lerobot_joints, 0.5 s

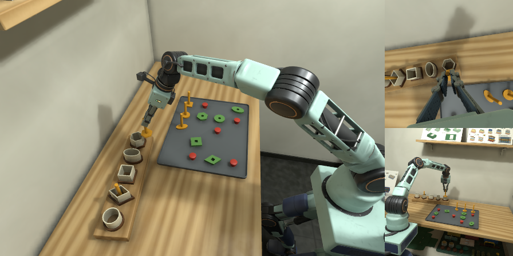R joints -7 48 -40 65 -131 -57 -47, 747 -133 995, 44 6 -90, 15 -99 0, 11. Torso joints 302. Base. Camera 454 461 1606, 13 -69 -71, -98 -20 1
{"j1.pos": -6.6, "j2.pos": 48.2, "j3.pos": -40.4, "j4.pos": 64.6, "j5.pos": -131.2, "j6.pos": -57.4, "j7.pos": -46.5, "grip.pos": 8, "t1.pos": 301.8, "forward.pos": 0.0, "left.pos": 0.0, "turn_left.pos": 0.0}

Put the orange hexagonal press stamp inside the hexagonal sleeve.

{"j1.pos": -6.0, "j2.pos": 48.5, "j3.pos": -40.0, "j4.pos": 63.7, "j5.pos": -130.7, "j6.pos": -57.9, "j7.pos": -46.6, "grip.pos": 0, "t1.pos": 301.8, "forward.pos": 0.0, "left.pos": -0.1, "turn_left.pos": 0.0}
